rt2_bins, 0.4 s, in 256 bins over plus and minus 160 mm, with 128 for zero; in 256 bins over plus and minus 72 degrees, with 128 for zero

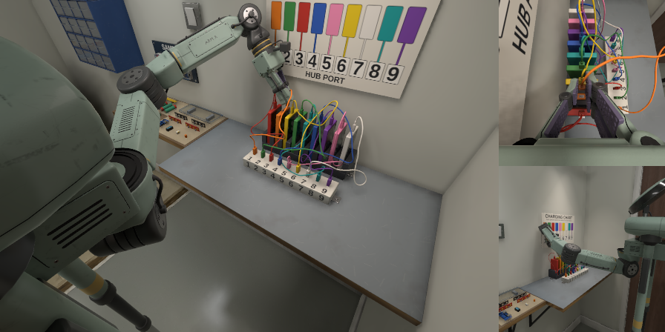R 790 3 210, 1 -60 -80, -100 -1 0, 11. Base. Camera 168 -330 534, 58 47 -66, 60 -80 -4

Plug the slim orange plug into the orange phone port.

0 128 130 128 128 128 128 249 128 128 128
